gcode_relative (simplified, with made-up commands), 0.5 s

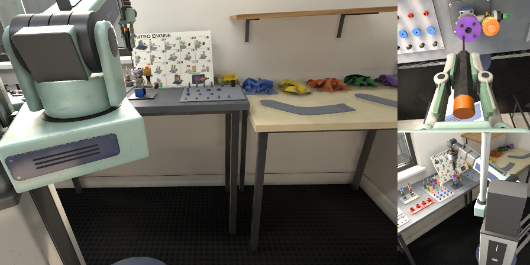R 271 523 1087, 0 0 -100, 83 -55 0, 17. Base. Camera 68 -543 1161, 39 81 -44, 89 -45 -5

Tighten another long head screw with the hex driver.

G91 G1 X0.0 Y0.0 Z-6.0 A0.0 B0.0 C-10.0 S0.0
